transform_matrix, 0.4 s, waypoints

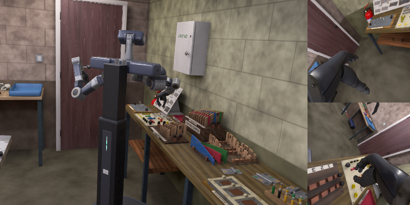R 378 -94 207, 26 8 -96, -1 100 8, 17, tips 15 31 124, 24 63 126, 6 62 125, -10 40 66, -22 39 60. L 221 610 289, -1 0 -100, -97 -26 1, 96, tips 15 12 123, 21 -106 124, 4 -106 125, -13 -107 122, -28 -104 102. Base. Camera -1562 -1160 710, 84 50 -22, 52 -85 7
right matrix: -0.966 -0.009 0.260 0.378 0.011 0.997 0.077 -0.094 -0.260 0.078 -0.963 0.207; gripper: 0.017; thumb: 0.015 0.031 0.124; index: 0.024 0.063 0.126; middle: 0.006 0.062 0.125; ring: -0.010 0.040 0.066; little: -0.022 0.039 0.060
left matrix: 0.258 -0.966 -0.008 0.221 -0.966 -0.258 -0.001 0.610 -0.001 0.008 -1.000 0.289; gripper: 0.096; thumb: 0.015 0.012 0.123; index: 0.021 -0.106 0.124; middle: 0.004 -0.106 0.125; ring: -0.013 -0.107 0.122; little: -0.028 -0.104 0.102
base: 0.000 0.000 0.000

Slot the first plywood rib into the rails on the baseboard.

right matrix: -0.966 -0.009 0.259 0.378 0.011 0.997 0.078 -0.093 -0.259 0.078 -0.963 0.206; index: 0.024 0.064 0.126; middle: 0.006 0.063 0.125; little: -0.021 0.039 0.060
left matrix: 0.255 -0.967 -0.004 0.222 -0.967 -0.255 -0.001 0.611 -0.001 0.005 -1.000 0.288
base: -0.007 0.032 -0.118
